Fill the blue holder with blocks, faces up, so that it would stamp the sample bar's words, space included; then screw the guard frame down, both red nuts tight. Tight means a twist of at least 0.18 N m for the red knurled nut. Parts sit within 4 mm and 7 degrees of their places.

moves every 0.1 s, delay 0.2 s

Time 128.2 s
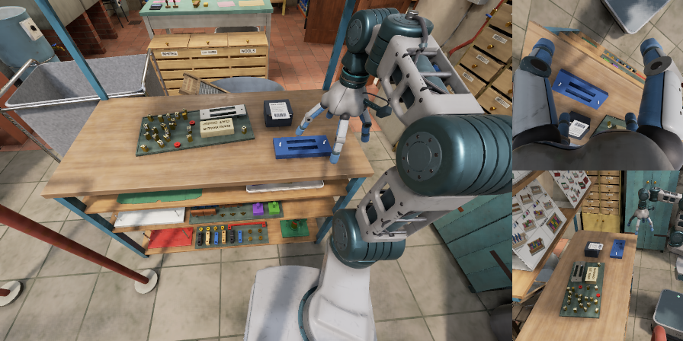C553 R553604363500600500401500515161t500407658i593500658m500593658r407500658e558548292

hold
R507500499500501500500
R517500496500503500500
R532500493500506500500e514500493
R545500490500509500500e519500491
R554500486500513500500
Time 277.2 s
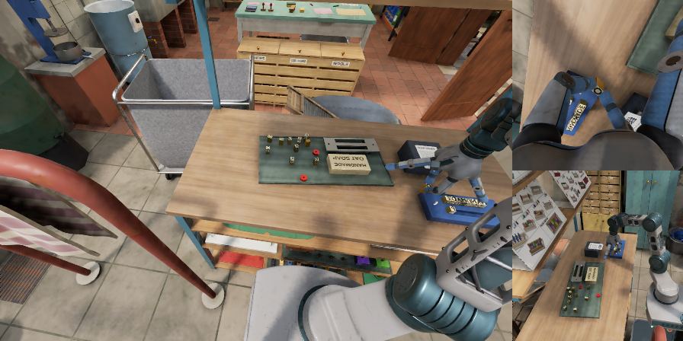C553 R637637340499600501543499590014t500484657i627500636m500517657r372500635e595551282

R563501478500487499500
R560501480500489498500e533519500
R555502482500491498500
R542510486500494499500
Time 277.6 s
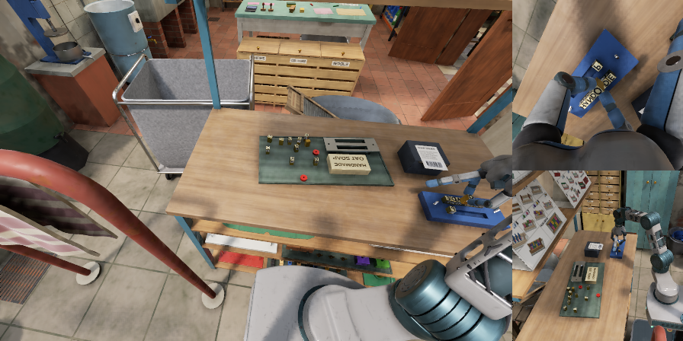C553 R664637330499600501524499597014t500484657i627500636m500517657r372500635e609557283

R529519492500497499500
R515521497
R506518500
R500510501
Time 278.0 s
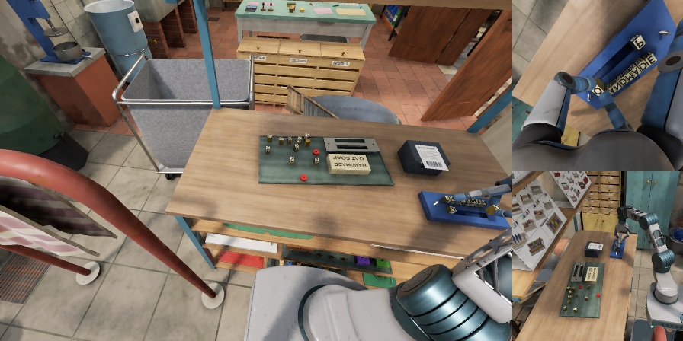C553 R680642324499600501516499599014t500484657i627500636m500517657r372500634e621565283

R499503501
hold
hold
R500500501500499500500
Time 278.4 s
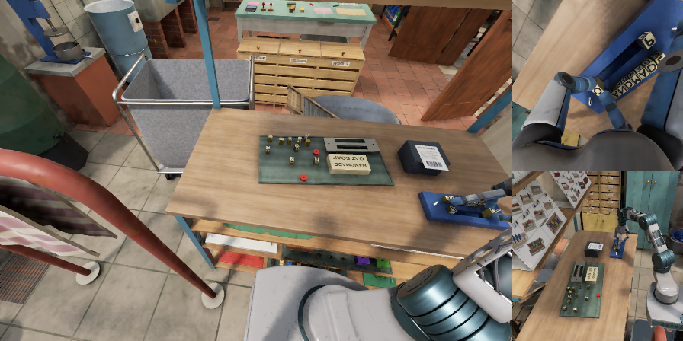C553 R681646324500600501517499599014t500484657i627500636m500517657r372500634e622566284

R502501500500498500500
R502503500
R501504500
R500505500
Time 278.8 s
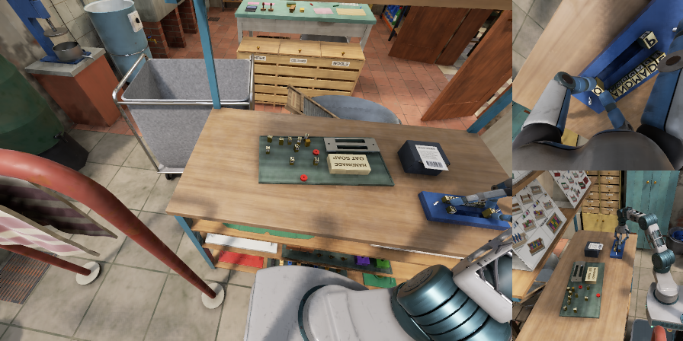C553 R681646324500600501515499599014t500484657i627500636m500517657r372500634e622566284

R500505500
R501505500
R501504500
R501503500
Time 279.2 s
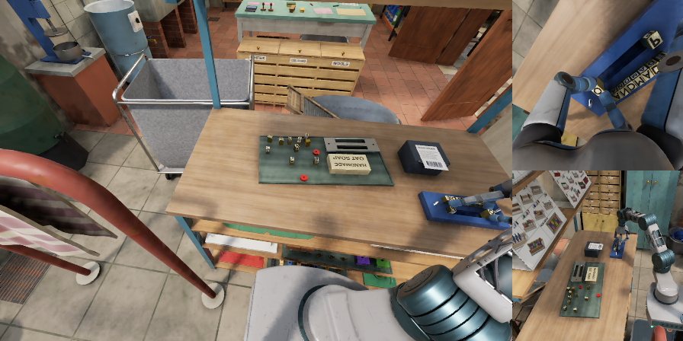C553 R682649324500600501515499599014t500484657i627500636m500517657r372500634e623567284

R500502500
hold
hold
Rt500500501m500499500
